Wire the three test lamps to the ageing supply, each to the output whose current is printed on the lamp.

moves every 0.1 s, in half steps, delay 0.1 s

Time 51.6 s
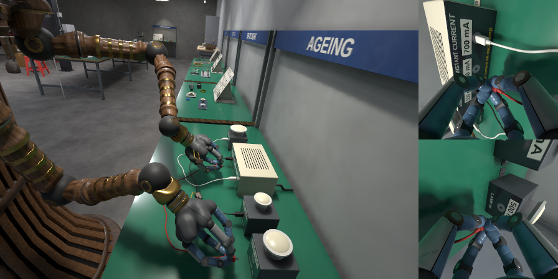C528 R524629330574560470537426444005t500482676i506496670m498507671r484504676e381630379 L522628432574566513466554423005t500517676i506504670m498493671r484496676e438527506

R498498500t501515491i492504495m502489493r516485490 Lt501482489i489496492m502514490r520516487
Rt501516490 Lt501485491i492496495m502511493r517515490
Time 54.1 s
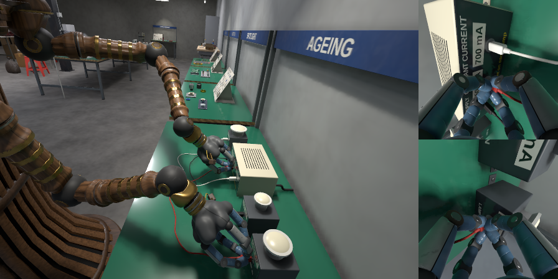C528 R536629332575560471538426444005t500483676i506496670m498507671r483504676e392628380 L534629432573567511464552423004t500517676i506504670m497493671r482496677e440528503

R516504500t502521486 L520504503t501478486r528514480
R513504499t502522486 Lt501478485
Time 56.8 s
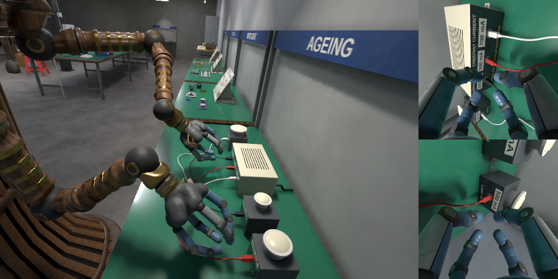C528 R514611331576559471537425445037t500471679i528500678m500528678r472500679e379633368 L512611435574566511464553423037t500529679i529500679m500472679r472500678e434514515

R461472491m500501500e497500503 L463468510
R481486496e501498502 L480484506502500500500
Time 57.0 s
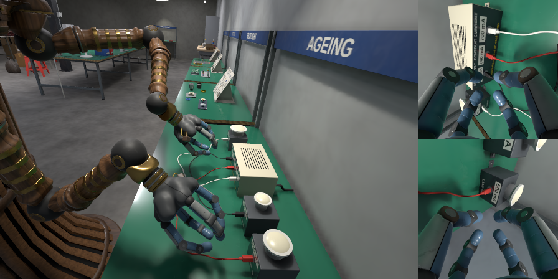C528 R510608330576559472537425445037t500471679i528500678m500528679r471500679e379633368 L508607436574566511464553423037t500529679i529500679m500472679r472500678e433511517

R492496498
R496500499
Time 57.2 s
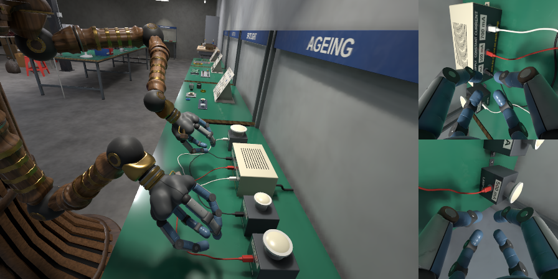C528 R509608330575559472537426445038t500471679i528500678m500529679r471500679e379633369 L508607436574566511464553423037t500529679i529500679m500472679r472500678e433510517

hold
L498498500
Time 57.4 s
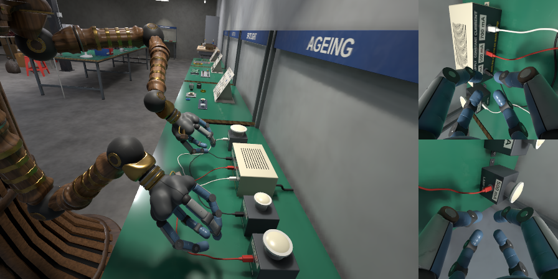C528 R510608330575559471538426445038t500471679i528500678m500529679r471500679e379633369 L508607436574566511464553423037t500529679i529500679m500472679r472500678e433510517

hold
L498498500
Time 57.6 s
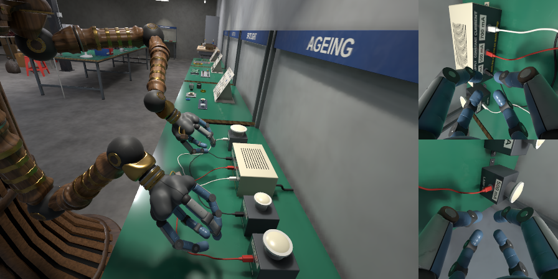C528 R509608330575559471538426445038t500471679i528500678m500529679r471500679e379633369 L508607436574566511464553423037t500529679i529500679m500472679r472500678e433510517

hold
L498498500
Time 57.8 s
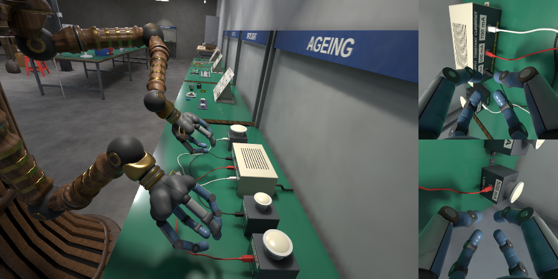C528 R509608330575559471538426445038t500471679i528500678m500529679r471500679e379633369 L508607436574566511464553423037t500529679i529500679m500472679r472500678e433510517

hold
hold
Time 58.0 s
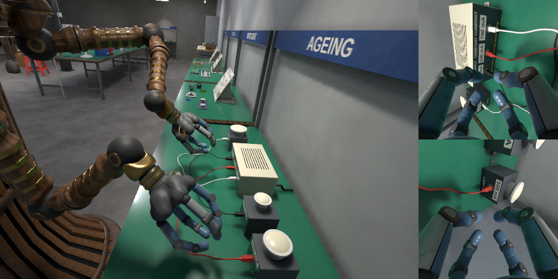C528 R509608330575559471538426445038t500471679i528500678m500529679r471500679e379633369 L508607436574566511464553423037t500529679i529500679m500472679r472500678e433510516

done
